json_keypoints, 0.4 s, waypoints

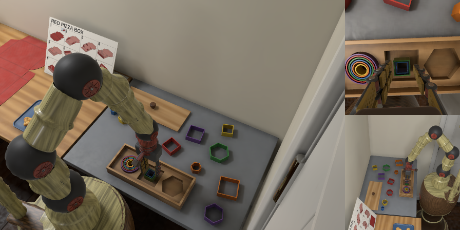R 330 -144 65, 0 -1 -100, -15 -99 1, 47. Base. Camera -272 -452 1253, 59 21 -78, 34 -94 0
{"arm": {"points": [330.3, -142.8, 185.2, 335.3, -110.4, 64.9, 325.1, -176.9, 65.4]}, "base": [0.0, 0.0, 0.000]}

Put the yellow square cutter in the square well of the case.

{"arm": {"points": [396.2, -189.6, 214.0, 399.5, -148.9, 93.9, 392.3, -230.9, 94.1]}, "base": [0.0, -0.1, 0.000]}
